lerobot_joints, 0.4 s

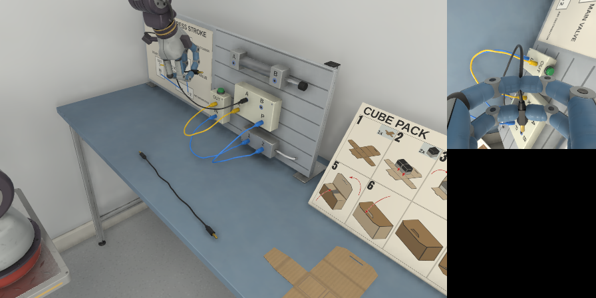R joints -10 11 107 -2 34 -14, 886 96 261, 47 6 -88, 79 40 45, 0, tips 19 -7 131, 18 5 130, -18 11 129, -18 -11 129. Torso joints 334. Base. Camera 333 -640 635, 57 59 -57, 74 -67 5
{"j1.pos": -9.8, "j2.pos": 10.7, "j3.pos": 107.4, "j4.pos": -1.8, "j5.pos": 33.7, "j6.pos": -13.6, "grip.pos": 0, "thumb_x.pos": 18.7, "thumb_y.pos": -6.7, "thumb_z.pos": 130.8, "index_x.pos": 18.4, "index_y.pos": 5.0, "index_z.pos": 130.4, "middle_x.pos": -18.4, "middle_y.pos": 11.3, "middle_z.pos": 129.0, "ring_x.pos": -18.4, "ring_y.pos": -10.8, "ring_z.pos": 129.3, "t1.pos": 334.3, "forward.pos": 0.0, "left.pos": 0.0, "turn_left.pos": 0.0}

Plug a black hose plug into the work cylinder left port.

{"j1.pos": -7.8, "j2.pos": 15.7, "j3.pos": 97.0, "j4.pos": -0.9, "j5.pos": 49.0, "j6.pos": -39.7, "grip.pos": 0, "thumb_x.pos": 18.8, "thumb_y.pos": 16.2, "thumb_z.pos": 110.8, "index_x.pos": 18.4, "index_y.pos": -27.4, "index_z.pos": 99.4, "middle_x.pos": -18.4, "middle_y.pos": -18.7, "middle_z.pos": 104.0, "ring_x.pos": -18.4, "ring_y.pos": 20.0, "ring_z.pos": 104.0, "t1.pos": 334.3, "forward.pos": 0.2, "left.pos": 0.0, "turn_left.pos": 0.0}
